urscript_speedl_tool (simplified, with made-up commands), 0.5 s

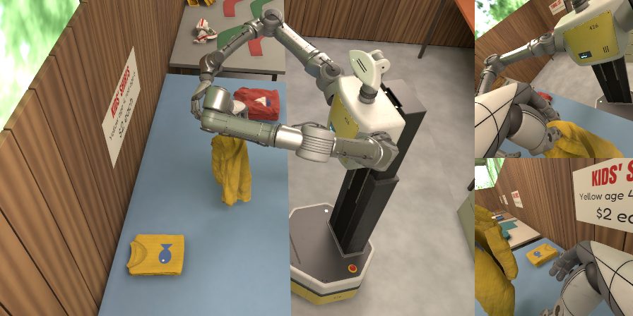R -67 1267 1392, 43 71 -56, -79 0 -61, 56, tips 13 15 134, 25 87 135, 7 87 135, -12 87 131. L 48 1087 1120, 1 100 0, -56 0 -83, 0, tips 19 -50 131, 26 -63 136, 6 -61 135, -11 -55 132. Base. Camera 1590, 3 74 67, 100 -4 0

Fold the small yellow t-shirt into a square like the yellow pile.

right: speedl(in_tool([0.072, 0.022, 0.012, -0.12, 0.38, 0.10]), a=5)
right: rq_move(112)
right: set_thumb([0.000, -0.003, 0.000])
right: set_index([0.000, 0.003, 0.000])
right: set_middle([0.000, 0.003, 0.000])
right: set_ring([0.000, 0.003, 0.000])
left: speedl(in_tool([-0.004, -0.002, 0.003, 0.01, -0.01, 0.64]), a=5)
left: rq_move(255)
left: set_thumb([0.000, -0.002, 0.001])
left: set_index([0.000, 0.000, 0.000])
left: set_middle([0.000, 0.000, 0.000])
left: set_ring([0.000, 0.003, 0.000])
set_base([0.000, 0.000, 0.000])
